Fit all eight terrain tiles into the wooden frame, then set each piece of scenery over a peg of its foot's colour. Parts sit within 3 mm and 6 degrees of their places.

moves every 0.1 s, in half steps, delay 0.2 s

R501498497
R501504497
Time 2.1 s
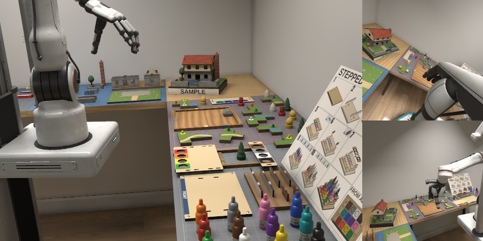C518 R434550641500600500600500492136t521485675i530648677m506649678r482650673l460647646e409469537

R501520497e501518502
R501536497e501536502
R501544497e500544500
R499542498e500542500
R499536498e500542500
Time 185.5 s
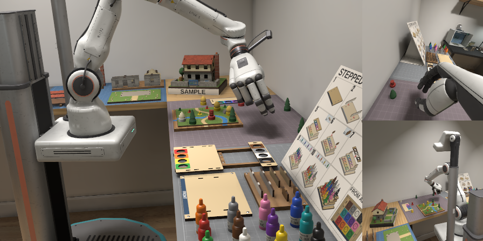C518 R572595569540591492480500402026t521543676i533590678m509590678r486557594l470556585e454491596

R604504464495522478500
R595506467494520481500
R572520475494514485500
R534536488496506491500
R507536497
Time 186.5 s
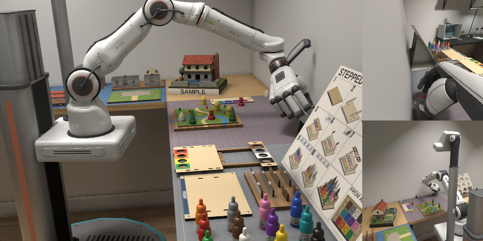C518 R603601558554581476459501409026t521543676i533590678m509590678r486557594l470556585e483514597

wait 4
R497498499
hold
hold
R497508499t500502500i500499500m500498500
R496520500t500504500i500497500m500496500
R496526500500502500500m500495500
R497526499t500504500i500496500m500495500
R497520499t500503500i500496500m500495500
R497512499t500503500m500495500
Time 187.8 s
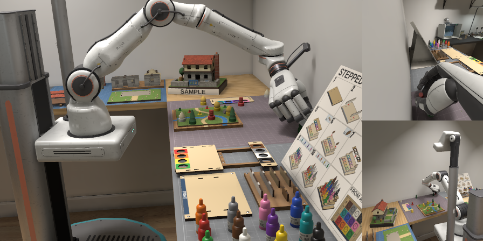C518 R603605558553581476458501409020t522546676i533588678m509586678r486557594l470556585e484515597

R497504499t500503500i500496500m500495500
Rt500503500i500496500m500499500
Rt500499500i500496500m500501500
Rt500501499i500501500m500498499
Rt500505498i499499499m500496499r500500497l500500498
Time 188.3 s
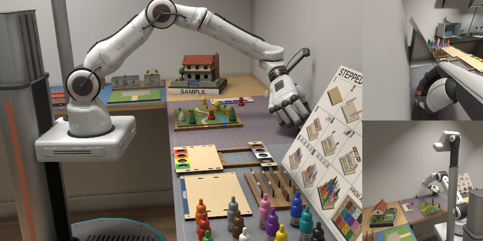C518 R603609558553581476458501409012t522549677i534583678m509581678r486557594l470556585e485516597

Rt500507498r500500496l501500496
Rr500500496
Rt500505499i500498499r500500496l501501496
R500494500i500497499r500500496l501501496
R500470500r500501496
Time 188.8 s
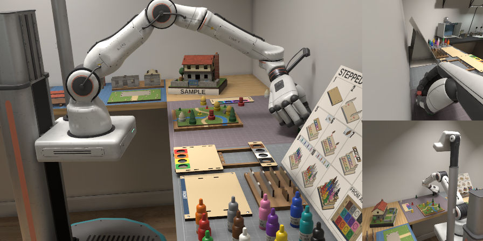C518 R603609558553581476458501409010t522550676i533583678m509580678r486557590l470556581e485516597

R494442502r500501496l500501497
R477420514499496498500r500501496l500501497
R457418531500492500500l500501497
R435446553500486500500r499501497l500501498
R419480572500482500500r499502498
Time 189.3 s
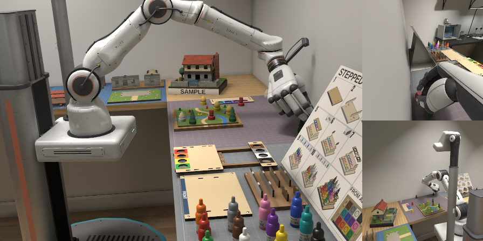C518 R602600558554581476459501409007t521552676i534583678m509577677r486558585l470557577e480510597

R414500581500480500500t502503499
R413500583501478502500
R414500581501478502500
R412500582501478502500i499496499
R412500582501480502500
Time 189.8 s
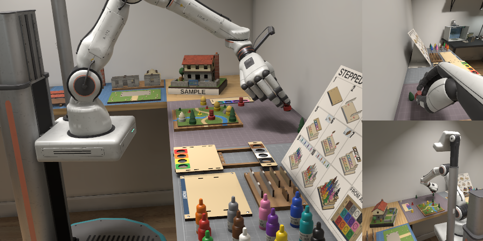C518 R583591576558580485474501404007t521552676i534583678m509577677r485559582l469559574e458494601

R412500580501480502500
R412500580501478502500
R414500579502478504500
R412500582502478504500
R414500581503478503500
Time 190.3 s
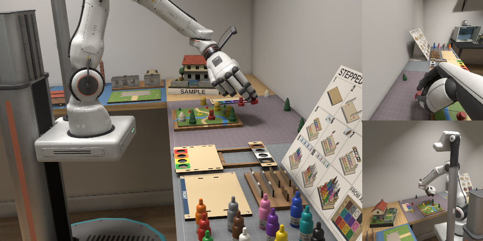C518 R557591602560580497496500400008t522551676i533583678m509577677r485560582l469559574e437485601

R414500581503478501500
R414500581501478502500
R414500581502478504500
R422504573503480503500
R447526550503486503500
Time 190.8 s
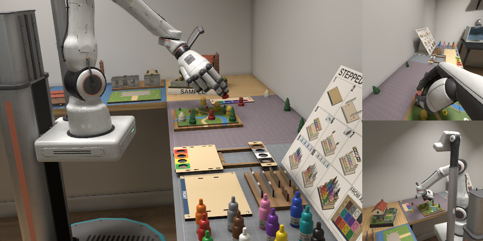C518 R533591625559580509516499401008t522551676i533583678m509577677r485560582l469559574e422482597

R471548529501492502500
R489548511501496502500
R497534503
R499516498
R499504498501498502500
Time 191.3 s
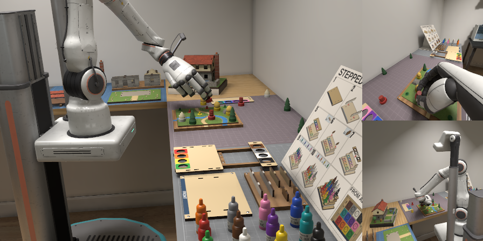C518 R520598637557580515526499403008t522551676i533583678m509577677r485560582l469559574e421482598

hold
hold
hold
hold
hold
hold
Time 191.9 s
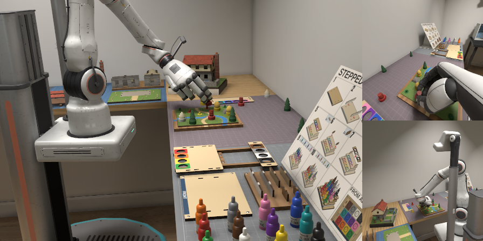C518 R520601637557581516527500404008t522551676i533583678m509577677r485560582l469559574e422483599

hold
R501500497
hold
hold
R499498498
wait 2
R499498498498500505500
R499500498498500510500
R501500497496500512500
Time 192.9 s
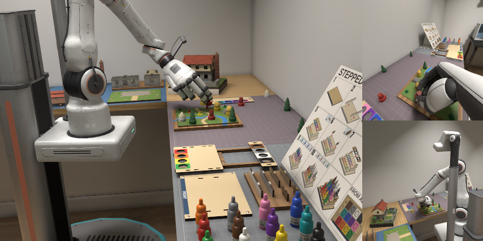C518 R520601637556581516527500404008t522551676i533583678m509577677r485560582l469559574e422483599

R501500497496500512500
R500500496496500512500
R498500496496500512500
R499502498498500510500
R501506497498500505500
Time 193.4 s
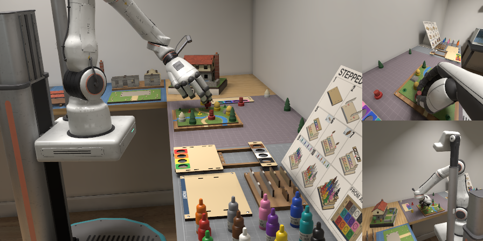C518 R520602637546588513527500404008t522551676i533583678m509577677r485560582l469559574e423483600

R501508497
R499508498
R499508498500500500500
R499510498
hold
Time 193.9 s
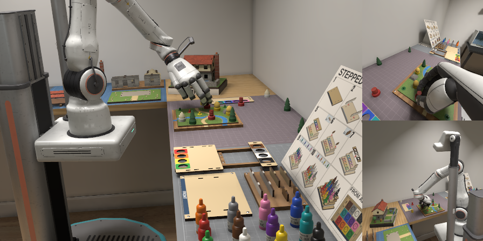C518 R519604637543590512527500404008t522551676i533583678m509577677r485560582l469559574e425483601

R499498498
hold
hold
hold
hold
hold
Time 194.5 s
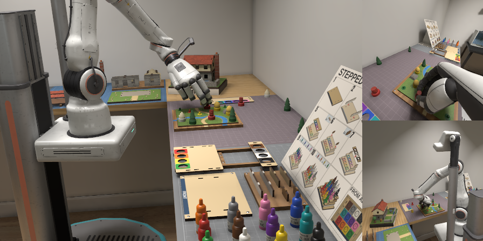C518 R519605637543590512527500404008t522551676i534583678m509577677r485560582l469559574e425483602

Rt500502500i500497499
Rt500501500i500499500
Rt500499500i500501500m500501500
Rt500499500i500502500m500502500
Rt500498500i500502500m500503500
Rt500497500i500503500m500503500
Rt500497500m500503500
Rm500507500r500499503l500499502
Ri500501500m500507501l500500504
Rt500499500r500498509l501498507
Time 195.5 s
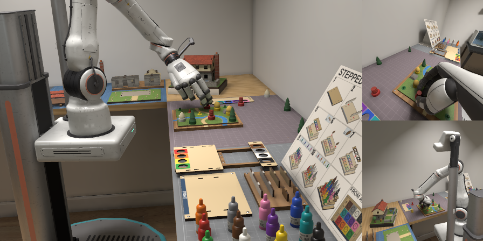C518 R519605637543590512527500404015t521547676i534586678m509581677r485560582l469559574e425483602

Rr500499507l501499505
Rr500499506
Rt500499501r500500503l500500502
Rr500500503l500500502
hold
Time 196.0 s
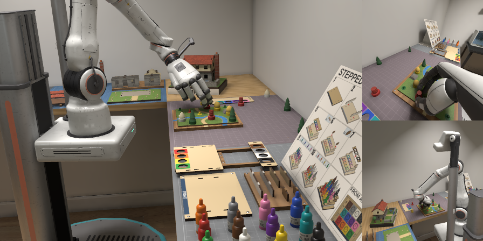C518 R519605637543590512527500404020t521546676i534587678m509587678r486557591l469557581e425483602

R501492497t500497500i500504500m500504500l501499502
R503468497t500493500i500508500m500508500
R514448497i500507500m500507500
R550450496500504500500
R588464494501506502500
R610482494499508503500
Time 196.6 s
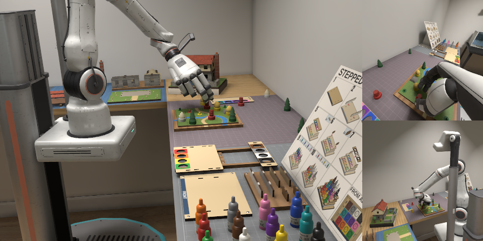C518 R521598636543590512527500404033t521540677i534594678m509594678r486557594l470556584e423483599

R616494493500508500500
R618500492500508500500
R620498492499508498500
R618498492499506498500
R615500491499506498500
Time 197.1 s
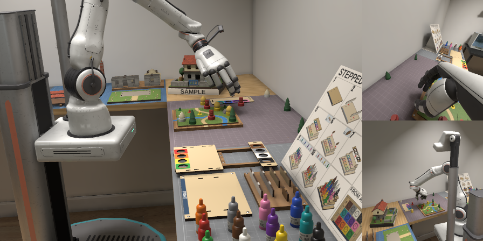C518 R549594635541591509520501402035t521538677i534595678m509595678r486557594l470556584e439487608

R615500491501508497500
R618498492501508497500
R616498493502506499500
R605502493499506498500
R569516495
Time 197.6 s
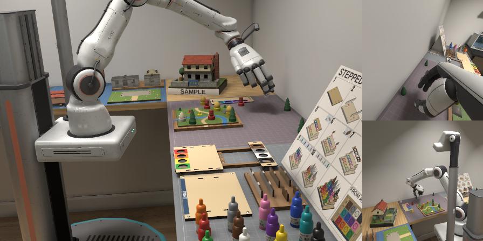C518 R579594634540591506514501401035t521538677i534595678m509595678r486557594l470556584e462500616

R533524497501502497500
R512516497
hold
hold
hold
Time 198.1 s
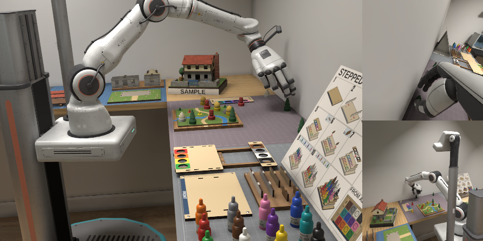C518 R599597633539592505510501400035t521538677i534595678m509595678r486557594l470556584e476512620

hold
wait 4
R497496499
hold
hold
R497500499t500502500m500499500
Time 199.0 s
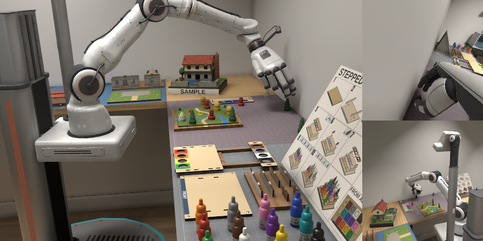C518 R599597633540591505510501400035t521538677i534595678m509595678r486557594l470556584e475512620

R497516497499500498500t500507500i500496500m500495500
R497534497
R497544497t500506500i500496500m500495500
R497544499t500505500i500495500m500495500
R497534499t500505500m500495500
R497522499t500505500i500495500m500495500
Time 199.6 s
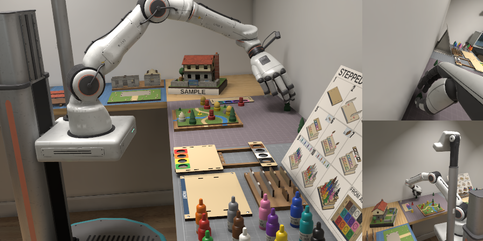C518 R599604633541591504510501400024t521545677i534591678m509590678r486557594l470556584e476513620

R497510499t500505500i500495500m500495500
Rt500500499i500495500m500499500
Rt500504498i500499499m500499499
Rt501508497i499499499m500497498r500500496l501500497
Rt501508498i499500499m500498499
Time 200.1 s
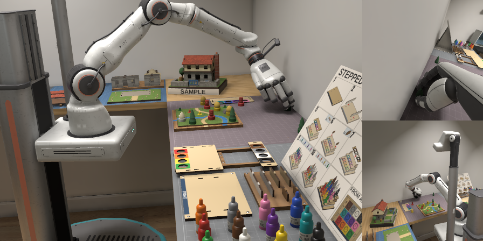C518 R599610633541591504510500400015t521549677i534585678m509585679r486557594l470556584e478515621

Rt500505499r500500496l501501496
Ri499498499r500500496l500501496
Rt500505499i499497499r500500496
R497494499m499497499r500501496l500501497
R495470498r500501496l500501497
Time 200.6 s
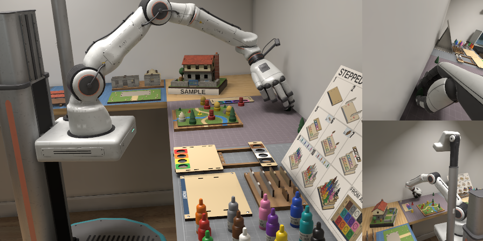C518 R599610633541591504510500400014t521550676i534587678m509585678r486557589l470557580e478515621

R488446498500496500500l500501497
R459442500500482500500i500496499r500501497
R429456501500470500500
R411472504500464500500r500502498l501500499
R403490506500460500500
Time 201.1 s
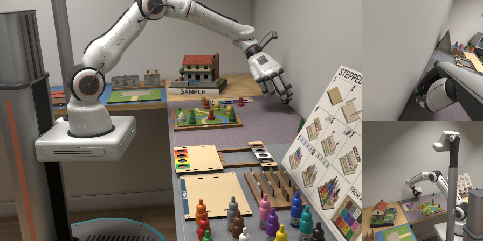C518 R595601633540591507516500401014t521551676i533587678m508585678r486558583l469558575e472508618

R396498506500458500500
R387500503501454502500
R382498503501452502500
R380500504501452502500
R386500506501452502500
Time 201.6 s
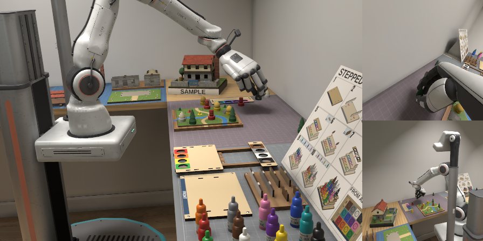C518 R568598636536591522553500415013t521551676i534586678m508585678r486560582l470558574e445488606

R405502505501460502500
R430508503501470502500
R466520501502484504500
R493524499
R503514497
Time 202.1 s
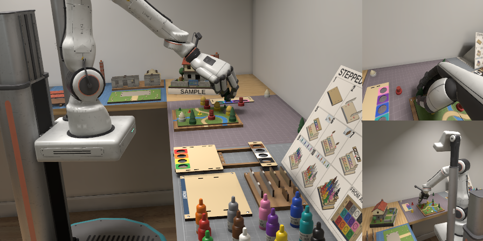C518 R540599638525590534581499442013t521551676i534586678m508585678r486560582l470558574e420482593

hold
R499498498
hold
hold
hold
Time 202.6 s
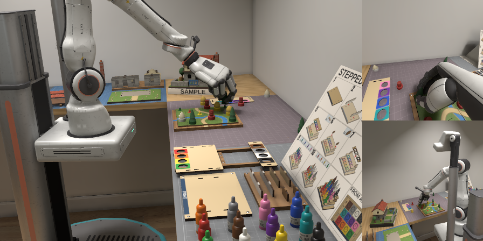C518 R538602638523591535583501444013t521551676i534586678m508585678r486560582l470558574e421482594

hold
hold
hold
R499500498
R501500497
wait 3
R497500499497500499500
R496500500496502495500
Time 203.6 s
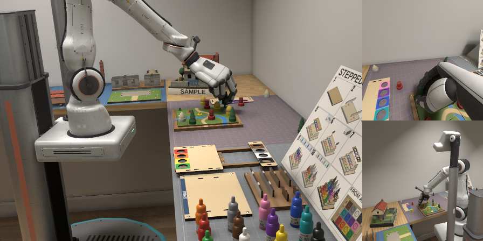C518 R539602638523591535583501444013t521551676i534586678m508585678r486560582l470558574e421482594

R496502500494502492500
R496502500494502490500
R496502502492504490500
R496502500492504492500
R496502502495502493500
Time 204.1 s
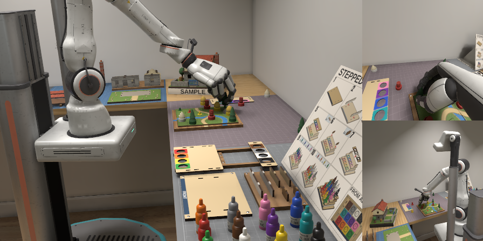C518 R538603638529591530581493442013t521551676i534586678m508585678r486560582l470558574e421482595

R497506499
R499508498499500498500
R499508498
R499508498
R499508498
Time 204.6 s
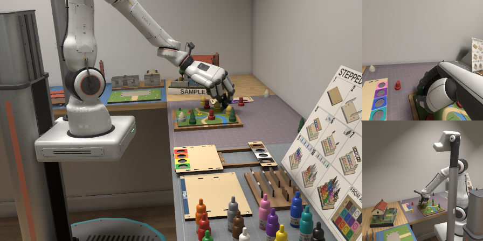C518 R538604638533591526580487442013t521551676i534586678m508584678r486560582l470558574e423482596

R499508498
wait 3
Rt500503499i499498499
Rt500501500i500499500m500499500
Rt500499500i500501500m500501500
Rt500498500i500502500m500502500
Rt500498500i500503500m500503500
Rt500497500i500503500m500504500
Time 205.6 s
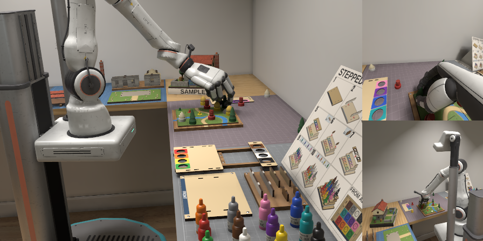C518 R538606638534590526580487442015t521549677i534587678m508584678r486560582l470558574e424483597

Rt500493500i500505500m500506500r500499503l500499502
Rt500493500i500503500r500498506l500498505
Rt500495500i500501500
hold
Rr500500503l500500502
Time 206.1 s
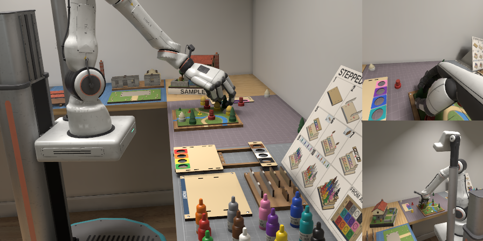C518 R538606638533591526580487442027t521543676i534592678m508591678r486558584l469557576e425483597

Rl501500502
Rm501500500r500500503l501500502
Rr499500503l501500502
Rr499500503l500500503
R500490500r500500503
R504466505499500503500l500500502
R516452513494500507500
R536464530487500516500
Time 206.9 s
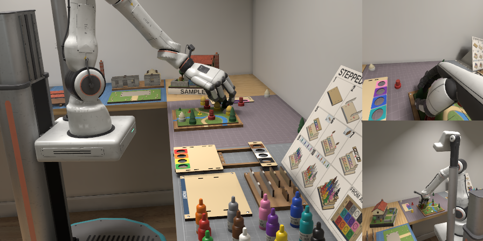C518 R538606638533591526580487442029t521541676i534591678m509592678r486558592l470556583e424483597

R550486547481500523500
R555494555478500526500
R559494558477500529500
R560496557477498529500
R548508547483498522500
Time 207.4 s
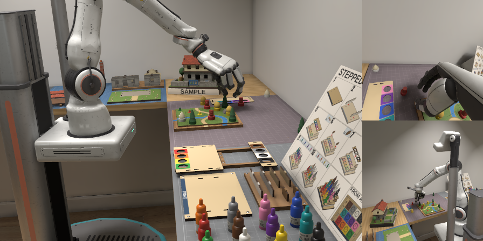C518 R547599647518597514581493442029t521541676i534591678m509592678r486558594l469556584e434485604

R527524528490498513500
R511522511
hold
R499496498502500499500
R498496496
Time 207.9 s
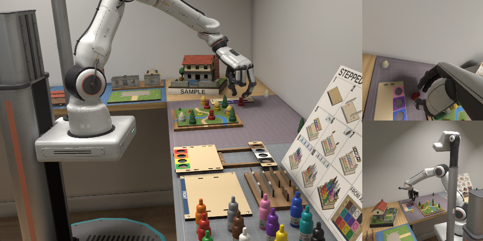C518 R557603657499600500582500443029t521541676i534591678m509592678r486558594l469556584e451494617

hold
hold
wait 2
R499500498i500501500m500499500
R499506498t500505500i500496500m500495500
R499512498
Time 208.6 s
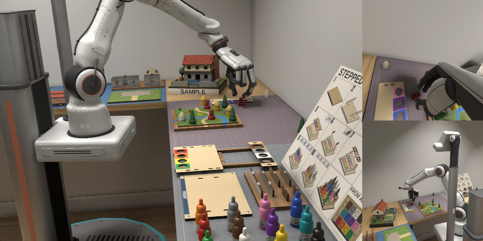C518 R557603657500600501582501443029t521541676i534591678m509592678r486558594l469556584e451494617

R497516499m500495500
R497516499t500504500i500496500m500495500
R497514499t500504500i500496500m500495500
R499508498t500504500i500496500m500495500
R499502498t500504500i500496500m500495500
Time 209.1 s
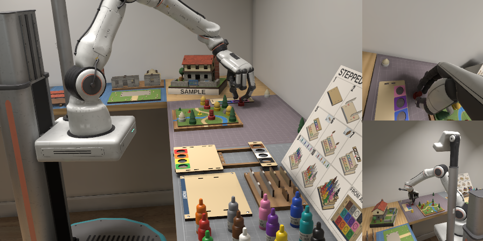C518 R557607657499600501582501443019t521546676i534587678m509586678r486558594l469556584e452494618

Rt500504500i500496500m500495500
Rt500504500i500496500m500494500
Rt500501500i499500500m500499500
Rt500505498i499499499m499498498r500500499l501500499
Rt501509497i499498499m499497498r500500496l501500496
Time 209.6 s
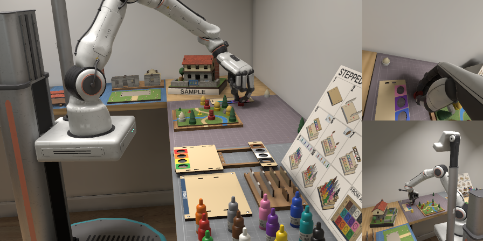C518 R557608657500600501582501443009t521551677i534582678m509579678r486558594l469556584e453495618

Rt501511496i499496498m499495497
Rt501509497r500500496l501501496
R497494497i499494499r499500496l501501496
R497470497i499494499r499500496
R494442496t500508498r500501496l500501497
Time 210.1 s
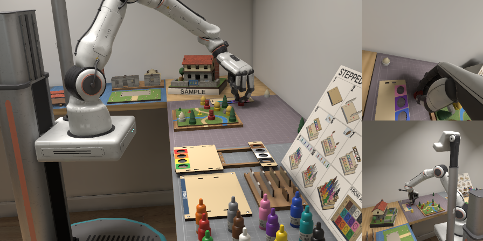C518 R557608657500600501582501443006t522553676i533582678m508578677r486557590l470556580e453495618

R480420489r500501496l500501497
R458416476500504500500t500505499i499496498m500498499r500501496l500501497
R428444461500508500500r500501496l500501497
R402482447500508500500t501507498i499496498m500497499
R391500441498510501500t501508498i499495499r499502498l500501498
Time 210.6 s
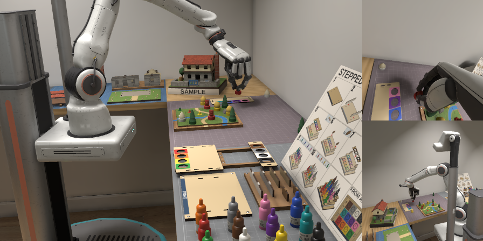C518 R553593655500600501582500442006t521552676i533582678m508578677r486558583l470558575e445490612

R391500441499510503500t501509498r499502498
R394502442499510503500
R394502442499510503500i499494498m500496498
R394502442499510503500r500501499
R402506445500510504500
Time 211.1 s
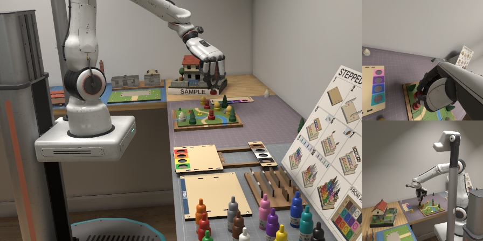C518 R525590640502600501576500435006t521553676i533582678m509578678r486560580l469559572e423482597

R430528462500508504500
R464548480
R486548493
R496534495
R501516497
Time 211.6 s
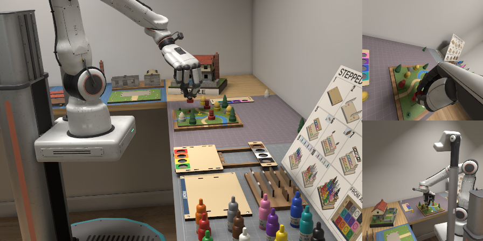C518 R504596628501600502571500430006t521553677i533581678m509578678r486561579l469559572e409482586

R499506498
hold
hold
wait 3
R500500496
R500502494503500497500
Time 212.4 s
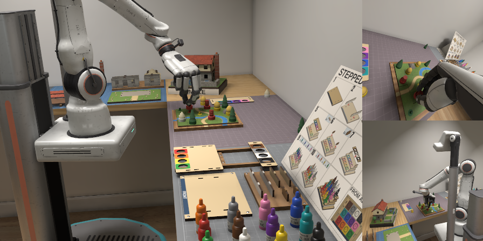C518 R503601628500600501571501430006t521553677i533581678m509578678r486561579l469559572e411482588

R498504494
R498506496t500509497i499494498m500497499
R501506497
R499508498
R499508498
